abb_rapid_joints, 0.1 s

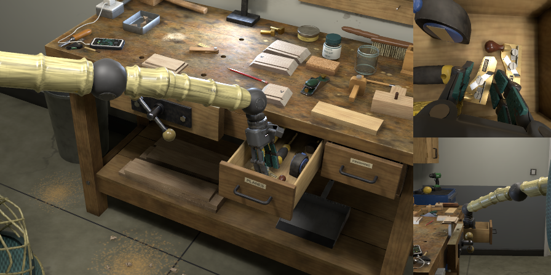R joints 80 4 34 16 -56 -60 -104, 1063 -291 760, 15 -29 -94, -88 -47 1, 45. Torso joints 720. Camera 414 -1722 2025, 24 77 -59, 96 -29 1
MoveAbsJ [79.7,4.5,33.8,16.3,-56.4,-60.4,-103.7], vmax, fine, tool0;
g_MoveTo 45.0;
Set_torso [719.7];

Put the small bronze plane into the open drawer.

MoveAbsJ [79.2,4.2,34.0,15.1,-56.2,-60.9,-104.4], vmax, fine, tool0;
g_MoveTo 56.0;
